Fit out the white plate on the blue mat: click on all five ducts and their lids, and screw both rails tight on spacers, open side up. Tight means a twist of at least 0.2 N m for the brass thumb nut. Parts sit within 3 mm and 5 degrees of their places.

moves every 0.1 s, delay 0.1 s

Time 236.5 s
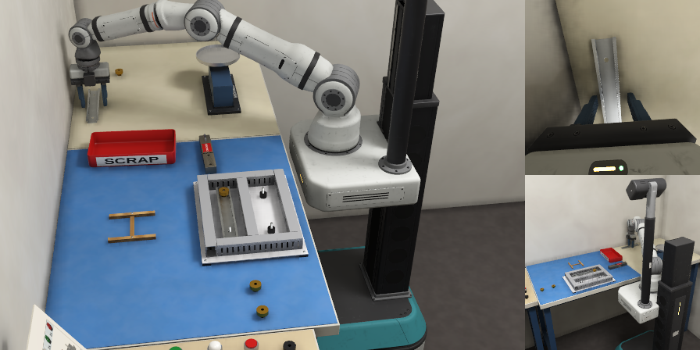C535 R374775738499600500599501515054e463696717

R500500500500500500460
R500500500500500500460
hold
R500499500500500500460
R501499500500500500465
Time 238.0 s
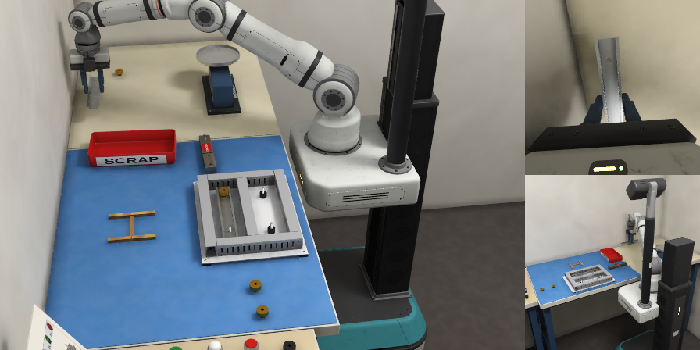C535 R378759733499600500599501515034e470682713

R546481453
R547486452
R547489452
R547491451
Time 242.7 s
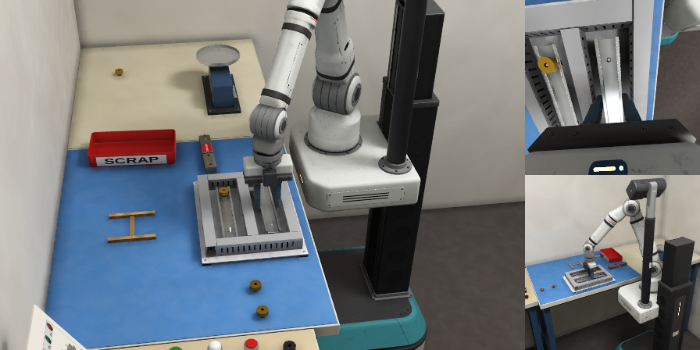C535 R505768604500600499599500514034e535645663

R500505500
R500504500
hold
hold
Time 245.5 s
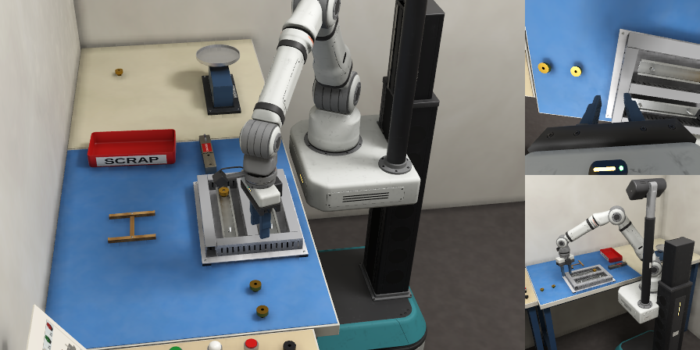C535 R501754563500600499456501590041e531656643

R497506473499462500500
R497507472499463500500
R498509470500463500500
R498512470500463500500
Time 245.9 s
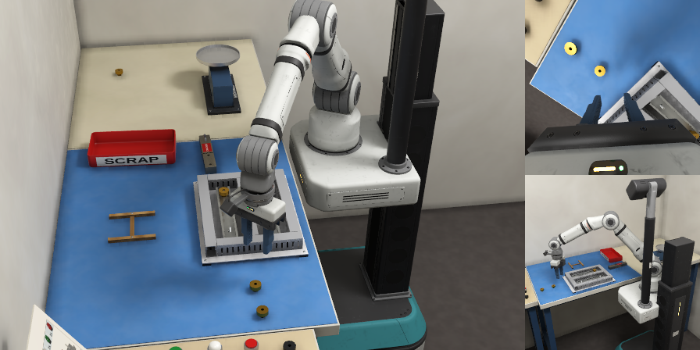C535 R499756551500600499415501553041e529663634

R497518473500466500500
R497521479499471500500
R499521488499482500500
R500516496
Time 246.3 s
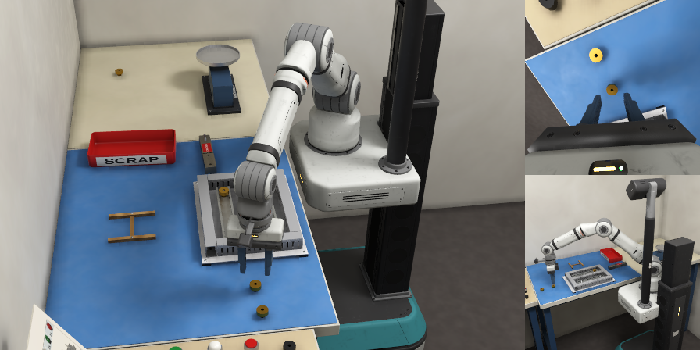C535 R499764540501600499400501509041e526673624

R500509500
hold
hold
hold
hold
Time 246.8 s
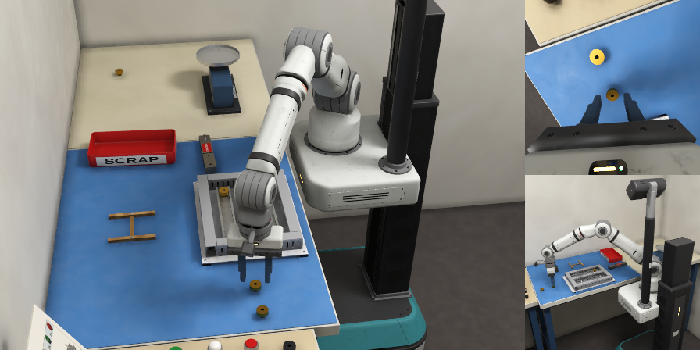C535 R499768540500600499400501507041e526675622

R500503500
R500506501
R500509501
R500510500500500500490
R500509500
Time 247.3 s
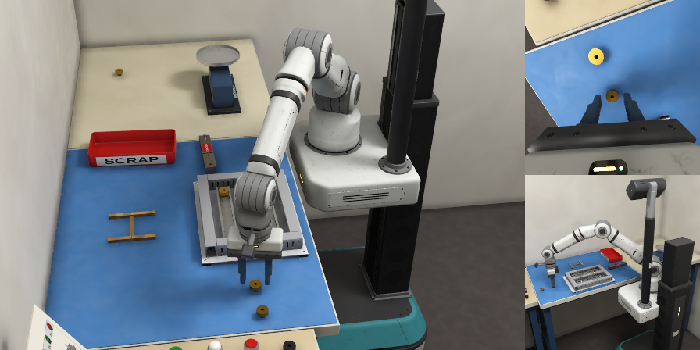C535 R499771540500600499400501507041e526676622

R500506500
R500503500
hold
hold
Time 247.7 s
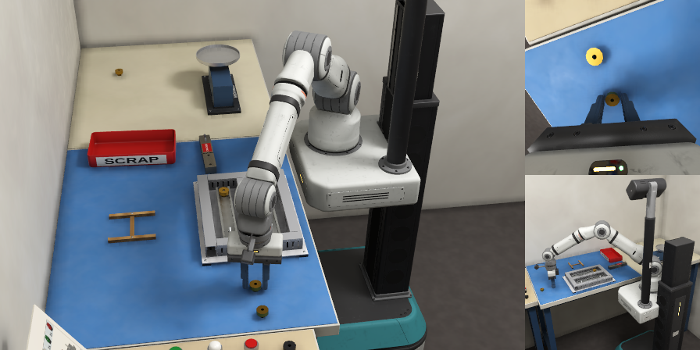C535 R498773540500600499400501507031e525677621

R500499500500500500469
hold
hold
hold
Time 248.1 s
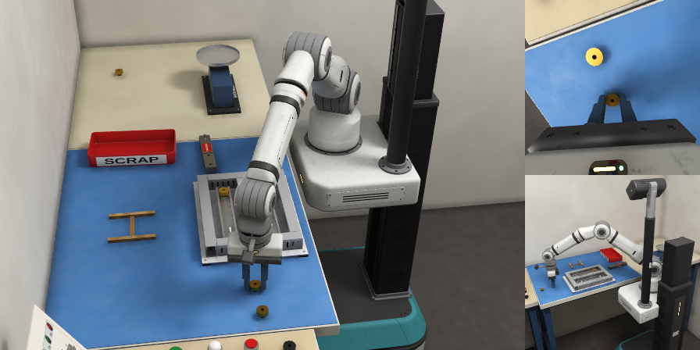C535 R498773540500600499400501507024e525677621

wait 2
R500482500
R500465502500498500500
R501458510500491500500
R501463520501483500500
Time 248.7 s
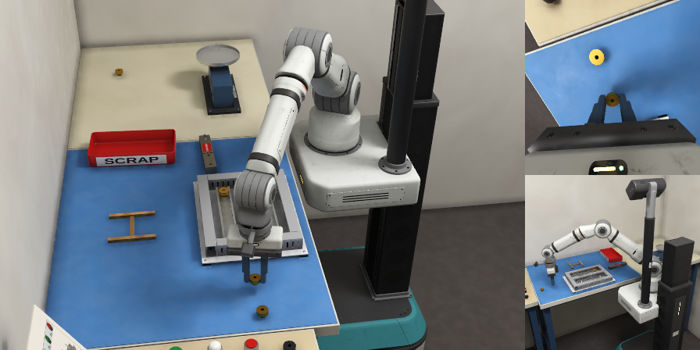C535 R498766540500600499400500506024e526674623

R501470534501473500500
R502477545500465500500
R503484549500462500500
R503489547501462500500
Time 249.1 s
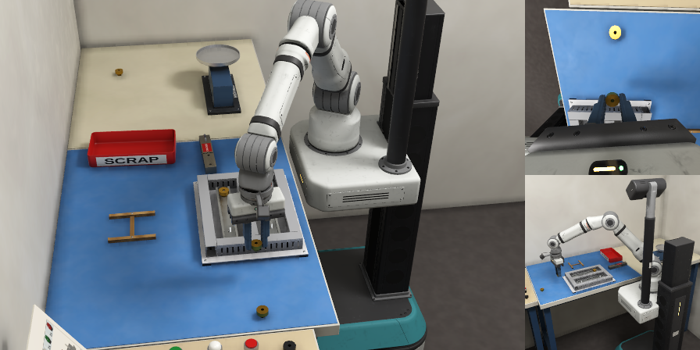C535 R499753554500600499405500469024e529661636

R502493544501462500500
R502494543501461500500
R503496542500461500500
R502497542500461500500
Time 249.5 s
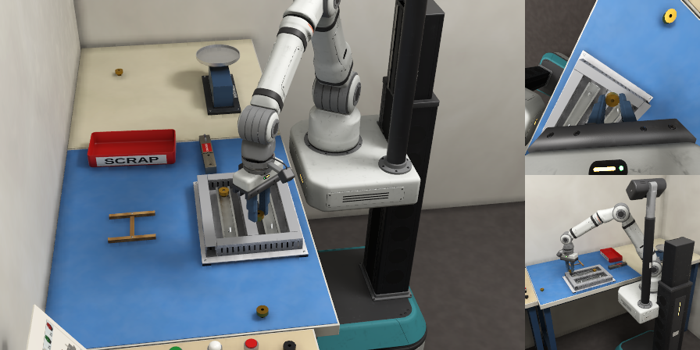C535 R500749573500600499437499422024e532651651

R502499542501461500500
R502500542501461500500
R502502543500461500500
R502503545500462500500
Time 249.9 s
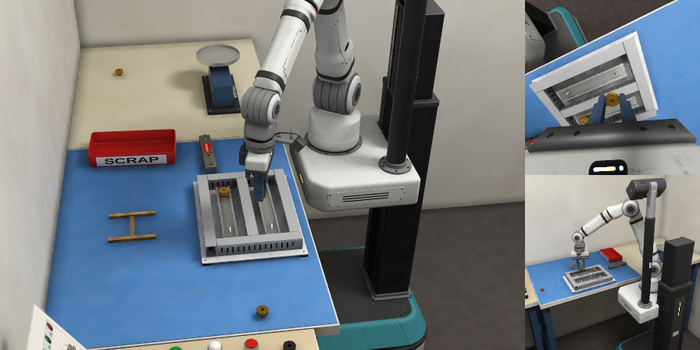C535 R501749591500600499490499401024e536644664

R503506548500462500500
R503511548501462500500
R502519543501466500500
R502525534501473500500
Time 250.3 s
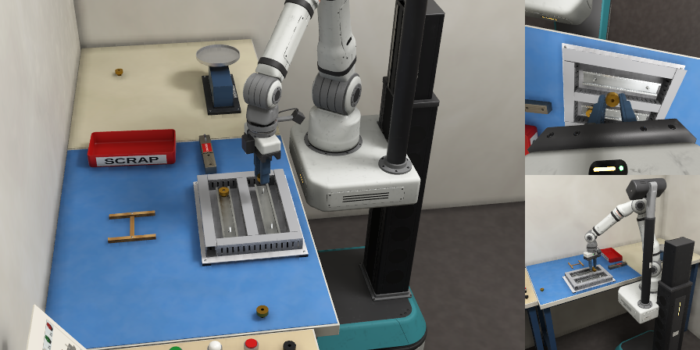C535 R502752611500600499545499411024e540640677

R501523519500484500500
R501516506500493500500
R500509500
R500505499
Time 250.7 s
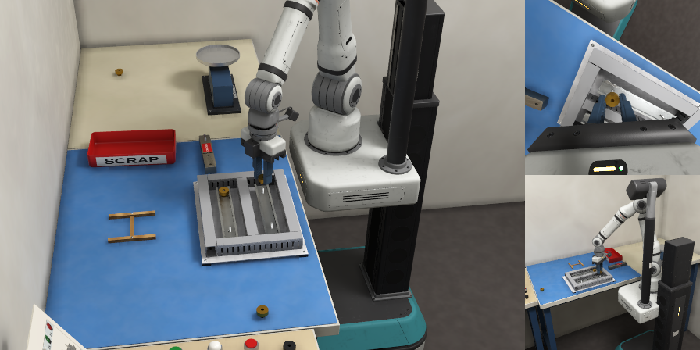C535 R502761621500600499567499426024e540640678

hold
hold
R500500500
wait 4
R500501500
R500503500
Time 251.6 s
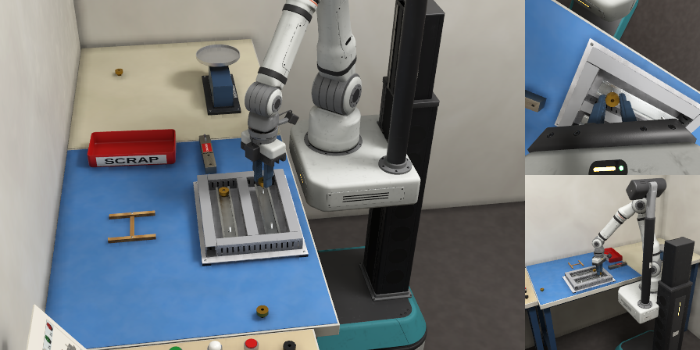C535 R502763621500600499567500426024e539640677

R500504500
R500505500
R500505500
R500505500
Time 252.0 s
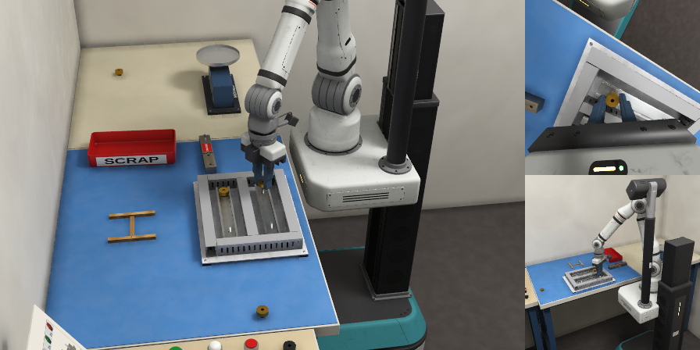C535 R502765621500600499567500426024e538641676

R500505501
R500505500
R500504500
hold
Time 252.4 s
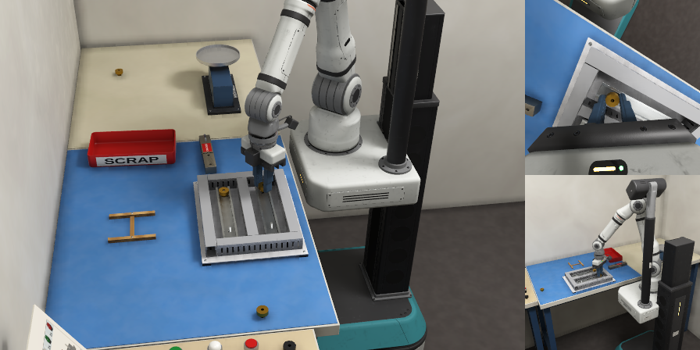C535 R502767621500600499567500426024e537641675

R500500500
hold
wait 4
R499500500500522500500
R499500500500545500500
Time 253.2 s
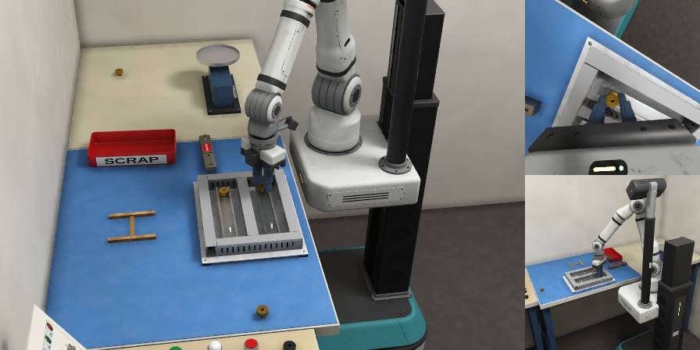C535 R502767621500600499557499418024e537641674

R499500500500554501500
R499500500500554501500
R500500500500554500500
R500500500500554500500
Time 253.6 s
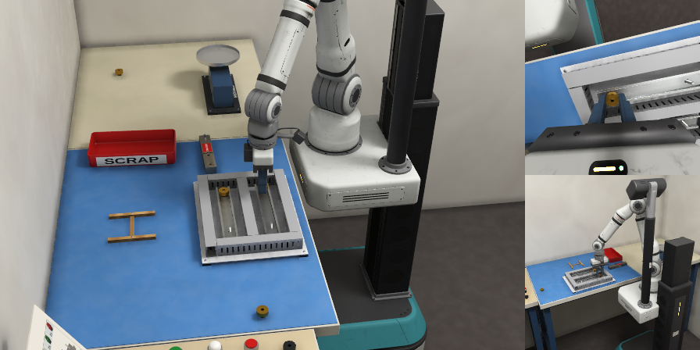C535 R502767621500600499491499400023e537641675

R500500500500554500500
R500500500500554500500
R500500500500554500500
R500500499500554500500
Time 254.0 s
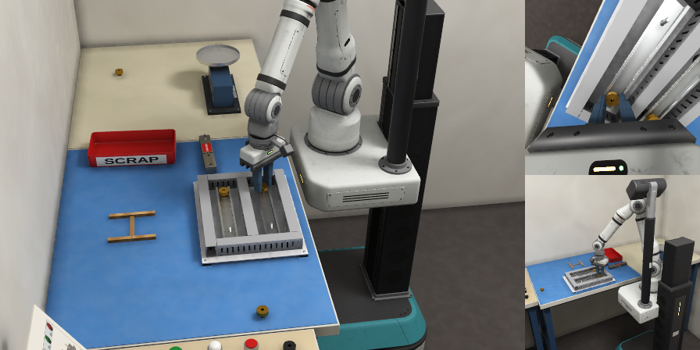C535 R502767621500600499417500445023e537641675

R500500499500554501500
R500500499500554501500
R500500499500554500500
R500500499500555500500
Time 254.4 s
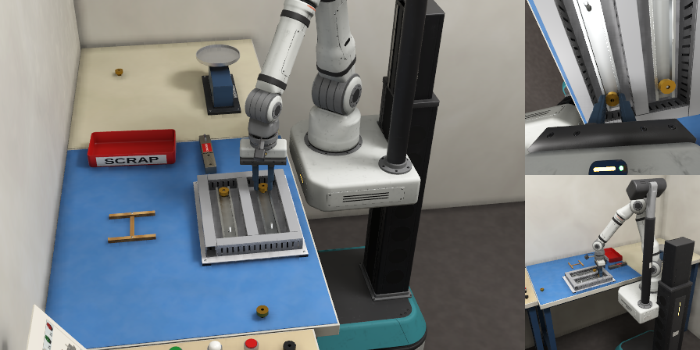C535 R502767621500600500401500512023e537641675

R500500499500555501500
R500500499500554501500
R500500499500554501500
R500500499500554501500
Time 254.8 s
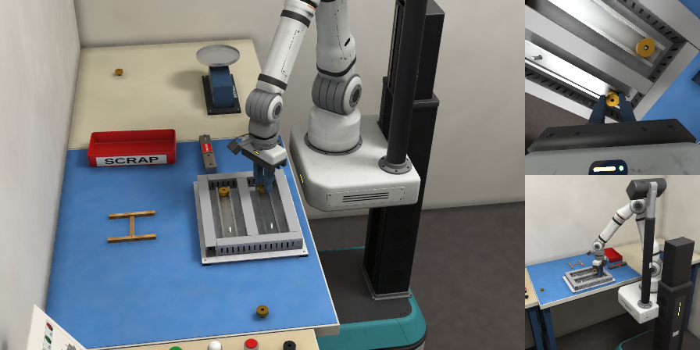C535 R502767621500600500440500580023e537641675

R499500499500554501500
R499500499500554500500
R499500499500554500500
R499500499500554501500
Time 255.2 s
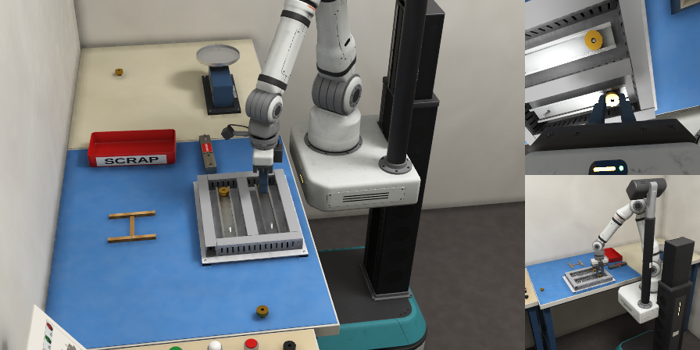C535 R502767621500600499515501599023e537641675

R499500499500554501500
R499500499500554500500
R499500500500555500500
R499500500500552501500
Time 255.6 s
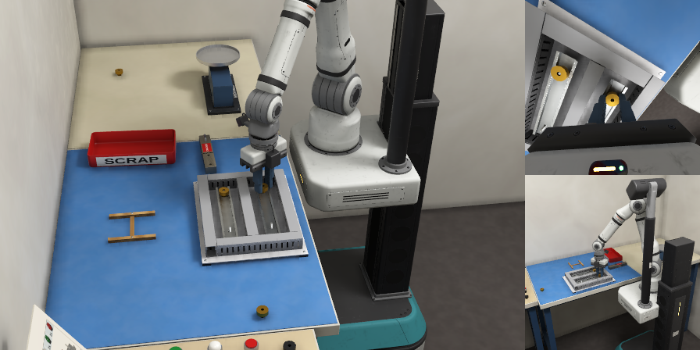C535 R502767621500600499582500558023e537641674

R499500500500539501500
R499500500500526500500
R499500500500520500500
R499500500500518501500
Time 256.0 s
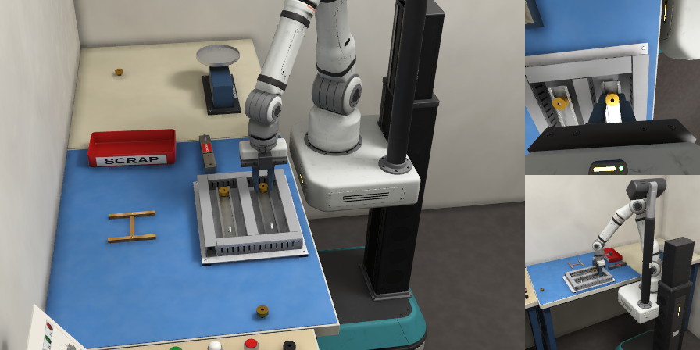C535 R502767621500600499600500509023e537641674

R499500500500517500500
R499500500500518500500
R499500500500522501500
R499500500500524500510
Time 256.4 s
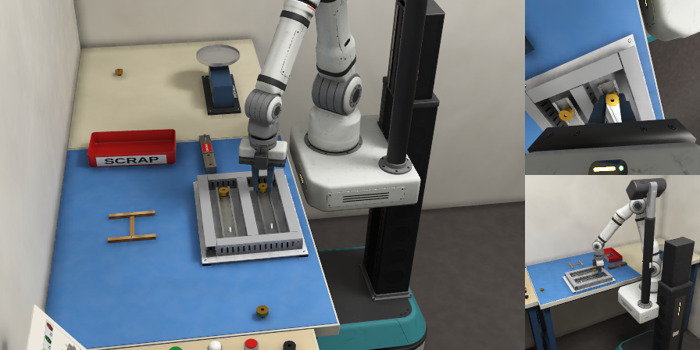C535 R502767621500600499598500481023e537641674

R500500500500516500500
hold
hold
hold
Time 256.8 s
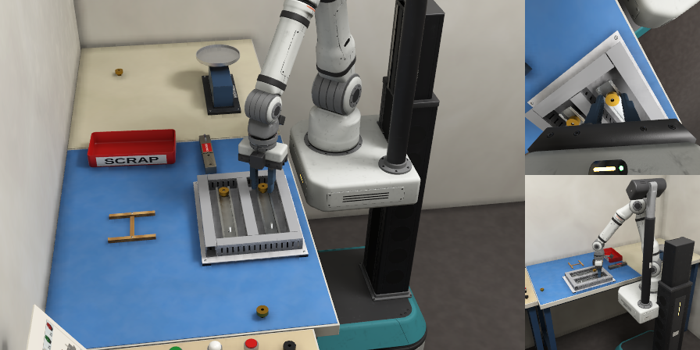C535 R502767620500600499593500463033e537641674

hold
R500500500500496500500
R500500500500478500500
R500500500500458500500
R500500500500447500500
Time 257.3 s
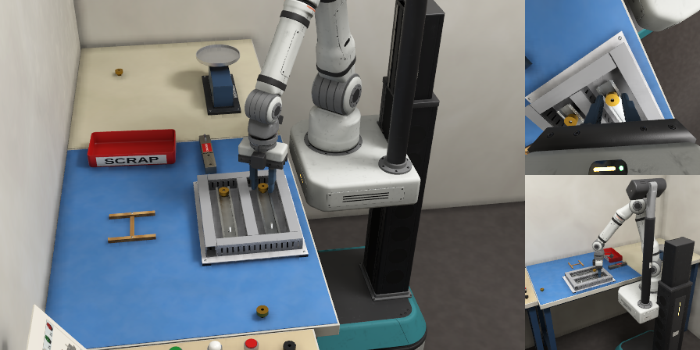C535 R502767620500600499597500476033e537641674

R501500500500445500500
R501499501500445500500
R500499501500445500500
R500500501500445500500
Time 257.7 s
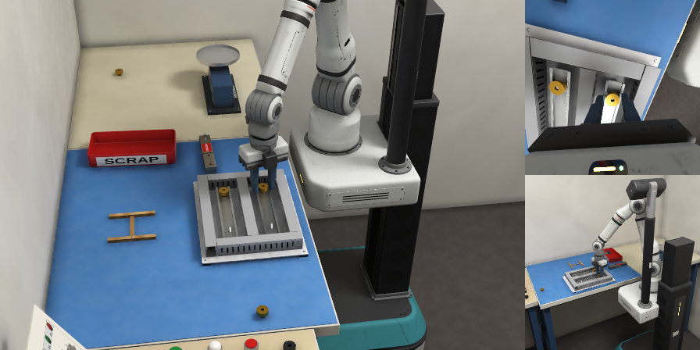C535 R502767621500600499585501552033e537641674

R500500500500445500500
R500500500500445500500
R500500500500445500500
R500500501501445500500
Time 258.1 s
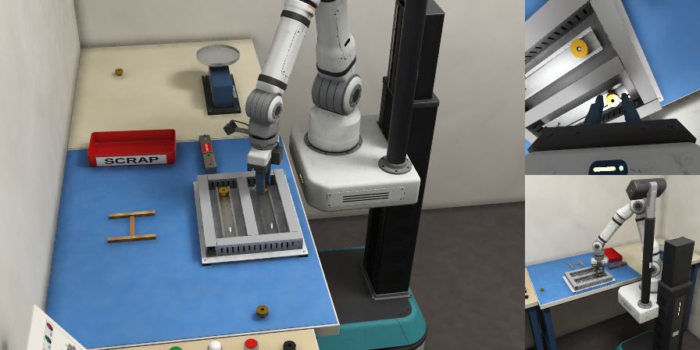C535 R502767621500600499520501598033e537641675

R500500501501445500500
R500500500500445500500
R500500500500445500500
R500499500500445500500
